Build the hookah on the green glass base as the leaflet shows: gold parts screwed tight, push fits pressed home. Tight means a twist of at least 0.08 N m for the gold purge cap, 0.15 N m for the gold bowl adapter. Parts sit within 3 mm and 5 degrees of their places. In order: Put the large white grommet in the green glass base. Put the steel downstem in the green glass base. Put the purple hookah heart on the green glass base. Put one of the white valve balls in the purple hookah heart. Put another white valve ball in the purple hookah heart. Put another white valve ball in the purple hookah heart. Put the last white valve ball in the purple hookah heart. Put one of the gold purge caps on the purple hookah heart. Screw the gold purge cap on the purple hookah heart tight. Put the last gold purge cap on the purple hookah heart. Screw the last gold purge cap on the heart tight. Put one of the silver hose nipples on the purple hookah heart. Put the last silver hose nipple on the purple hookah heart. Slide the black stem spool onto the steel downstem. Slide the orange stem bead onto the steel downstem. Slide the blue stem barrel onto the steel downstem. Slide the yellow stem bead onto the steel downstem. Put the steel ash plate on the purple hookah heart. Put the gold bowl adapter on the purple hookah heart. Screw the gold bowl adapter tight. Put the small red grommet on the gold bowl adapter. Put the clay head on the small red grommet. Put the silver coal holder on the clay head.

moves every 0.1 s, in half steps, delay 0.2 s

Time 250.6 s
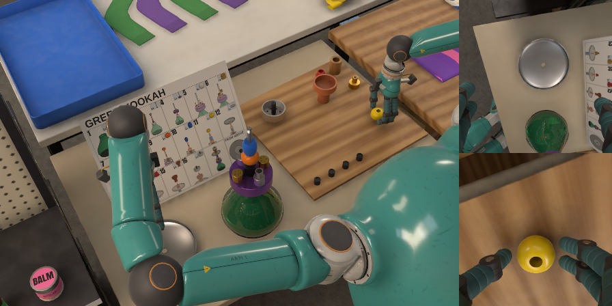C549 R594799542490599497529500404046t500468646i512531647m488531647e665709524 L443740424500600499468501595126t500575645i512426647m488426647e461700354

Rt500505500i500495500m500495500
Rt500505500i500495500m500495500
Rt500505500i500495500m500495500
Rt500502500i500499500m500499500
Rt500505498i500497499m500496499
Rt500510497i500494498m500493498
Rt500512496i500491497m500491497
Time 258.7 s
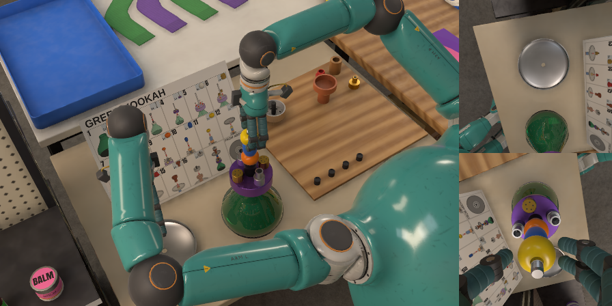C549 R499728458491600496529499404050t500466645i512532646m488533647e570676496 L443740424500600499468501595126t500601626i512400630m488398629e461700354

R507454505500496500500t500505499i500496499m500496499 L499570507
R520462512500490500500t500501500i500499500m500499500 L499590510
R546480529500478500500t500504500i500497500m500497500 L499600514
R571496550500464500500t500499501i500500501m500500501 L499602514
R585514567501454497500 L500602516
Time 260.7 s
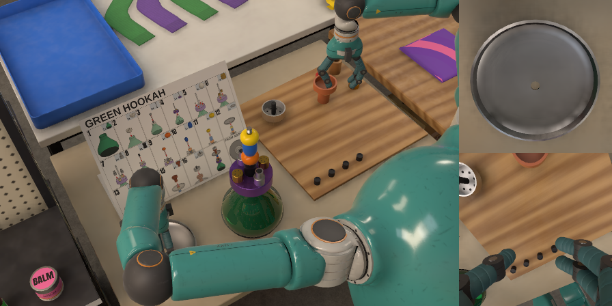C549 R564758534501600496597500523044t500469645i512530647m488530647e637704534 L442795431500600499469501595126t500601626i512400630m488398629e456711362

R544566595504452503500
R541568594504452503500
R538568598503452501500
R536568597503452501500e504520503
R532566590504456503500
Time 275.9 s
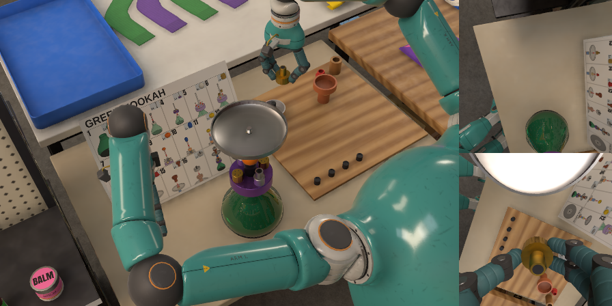C549 R516710484500600500410501544025t500479645i512521647m488520646e580677507 L443740424500600499469501595126t500602626i512400630m488397628e461701355

R445506421500464500500
R448512428499468503500e449502437
R463512445499476503500
R478508469500486500500 L500500500
R489504485500494500500
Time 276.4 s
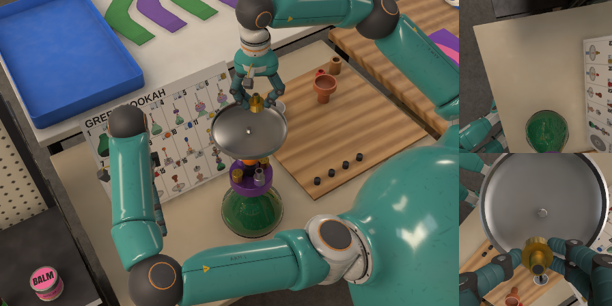C549 R500712462500600500401500512025t500479645i512521647m488520646e565678491 L443740424500600499469501595126t500602626i512400630m488397628e461701355

hold
hold
R501500502
hold
hold
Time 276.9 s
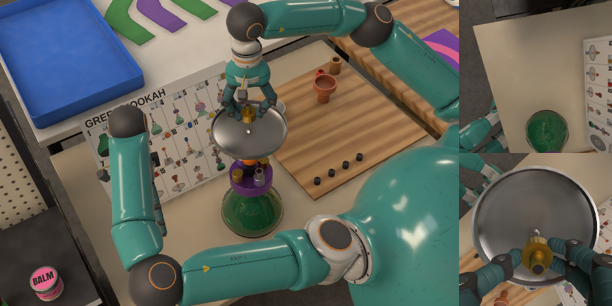C549 R499712460500600500400500509025t500479645i512521647m488520646e564679489 L443740424500600499469501595126t500602626i512400630m488397628e461701355

R501500502
hold
hold
R499502498
R501510493
R500516488499500503500
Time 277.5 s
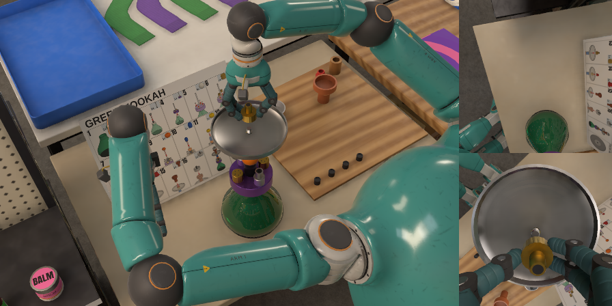C549 R499713460500600499400500509025t500479645i512521647m488520646e564679489 L443740424500600499469501595126t500602626i512400630m488397628e461701355

R500518488
R501516490499500503500
R501516493
R501516497
R500516500
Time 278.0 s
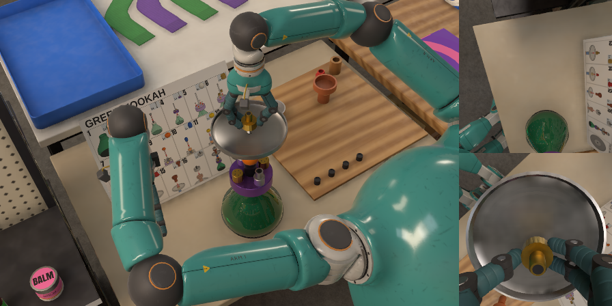C549 R499717458498600499400498509025t500479645i512521647m488520646e564680492 L443740424500600499469501595126t500602626i512400630m488397628e461701355

R500514500
R500510500
hold
hold
R500502500
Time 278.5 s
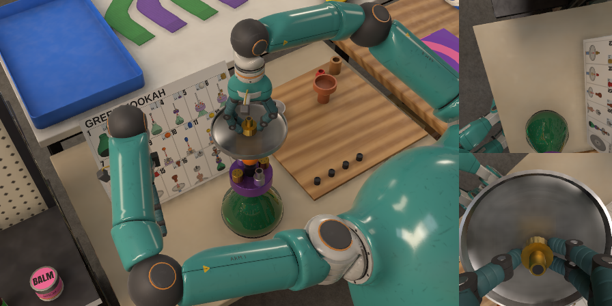C549 R499720458498600499400498509025t500479645i512521647m488520646e564682493 L443740424500600499469501595126t500602626i512400630m488397628e461701355

R500502500500502500500
R500502500500520500500
R500504500500544500500
R499504498500574500500
R499502498500596500500e507480487
R499504498500606500500
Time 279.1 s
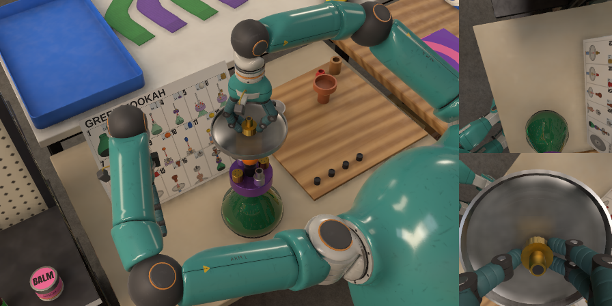C549 R499720457498600500412498548025t500479645i512521646m488520646e564680492 L443740424500600499469501595126t500602626i512400630m488397628e461701355

R499504498500610500500
R497502499500610500500
R497504499500610500500e506480483
R497504499500610500500
R497502499500610500500
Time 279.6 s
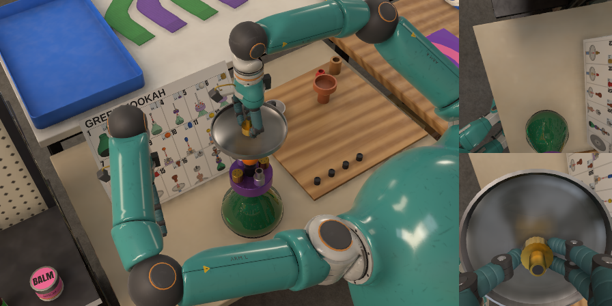C549 R499720457499600502485498599025t500479645i512521646m488520646e566675488 L443740424500600499469501595126t500602626i512400630m488397628e461701355

R498504501500612500500
R498504501500612500500
R498504501500610500500
R498504501500610500500e499500498
R499504503500610500500
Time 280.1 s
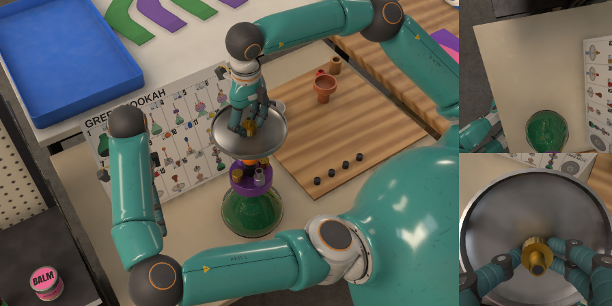C549 R498720457502600501577498564025t500479645i512521646m488520646e567671484 L443740424500600499469501595126t500602626i512400630m488397628e461701355

R499504503500612500500e500500500
R499504503500612500500e499504503
R499504503500610500500e499506507
R499504503500610500500
R501504502500612500500e501500506
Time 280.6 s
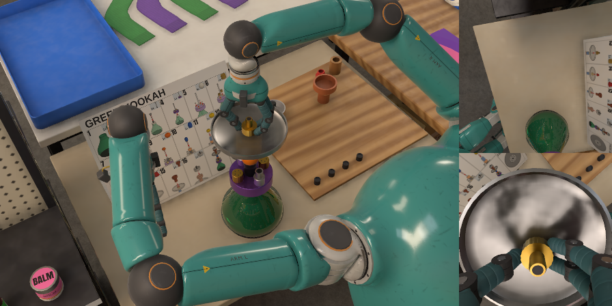C549 R498720458502600499595498468025t500479645i512521646m488520646e567672484 L443740424500600499469501595126t500602626i512400630m488397628e461701355

R502504503500612500500e501506513
R502504503500610500500e500506512
R501504502500610500500e502502508
R501504502500610500500e503500505
R503504501500608500500e502502508
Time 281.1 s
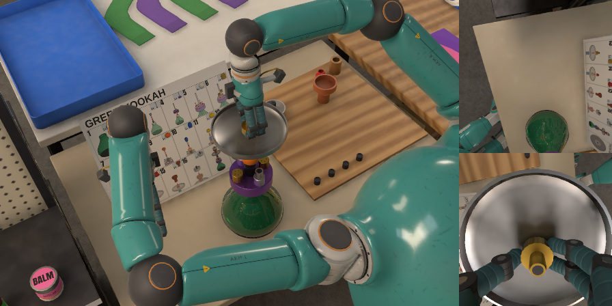C549 R499721458501600498521498402025t500479645i512521646m488520646e567672486 L443740424500600499469501595126t500602626i512400630m488397628e461701355

R503504501500604500500
R501504502500580500500
R500504500500554500500
R500504500500528500500
hold
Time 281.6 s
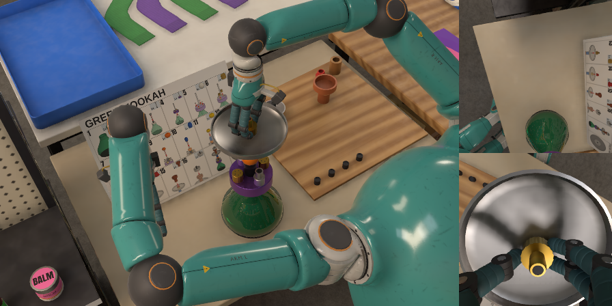C549 R499721458499600498445498417025t500479645i512521646m488520646e569670486 L443740424500600499469501595126t500602626i512400630m488397628e461701355

hold
R500502500t500507498i500493498m500494498
R500502500500496500500t500502499i500498499m500498499
R500502500500478500500t500499500i500501500m500501500
R498504501500452500500t500498500i500502500m500502500
R498504501499422498500t500497500i500503500m500503500
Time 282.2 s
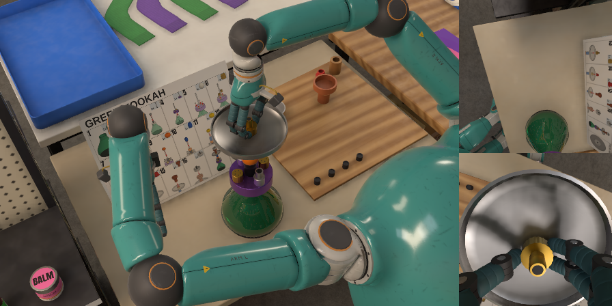C549 R499721458499600498443498418027t500478645i512521646m488521646e569670486 L443740424500600499469501595126t500602626i512400630m488397628e461701355

R498502501502398499500m500503500
R498500501500388500500t500498500i500502500
R499500498500384500500t500499500m500502500
R499500498500384500500
R498500497500384500500t500499500
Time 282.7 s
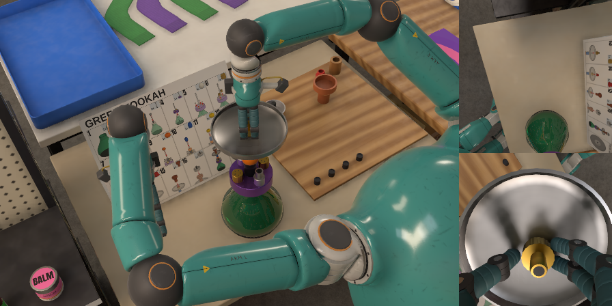C549 R499721458501600498534498406034t500474645i512525646m488525646e565676489 L443740424500600499469501595126t500602626i512400630m488397628e461701355

R499500498500384500500
R499500498500384500500
R499500498500386500500
R499500498500384500500
R501500497500384500500
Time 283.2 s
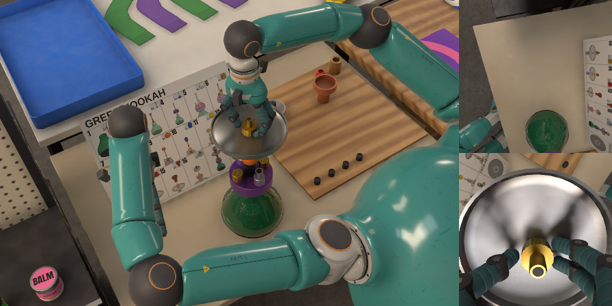C549 R498721458502600499599498486035t500473645i512525646m488525646e562682490 L443740424500600499469501595126t500602626i512400630m488397628e461701355

R501500497500384500500
R502500499501384502500
R502502499500384500500
R502500499500384500500e505496504
R502500499500384500500
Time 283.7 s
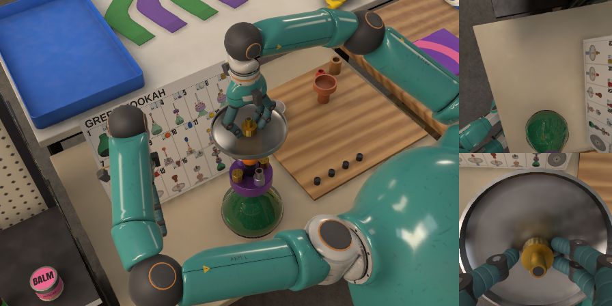C549 R498721457501600501559499581035t500473645i512525646m488526646e560686491 L443740424500600499469501595126t500602626i512400630m488397628e461701355

R503498501500384500500e504500507
R503502501500386500500e507498508
R501500502500386500500
R501500502500384500500e501506506
R501500502500384500500e505496504
